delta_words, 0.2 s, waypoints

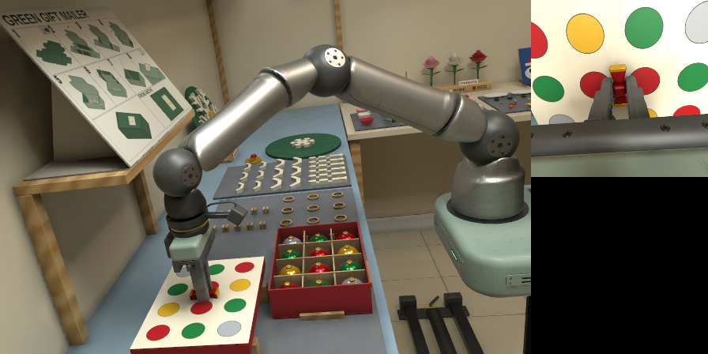R -175 454 690, 0 100 0, -10 0 -100, 15. Base. Camera 551, -5 35 94, 99 14 0

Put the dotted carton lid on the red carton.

R right 8 up 36 away 4 close 5
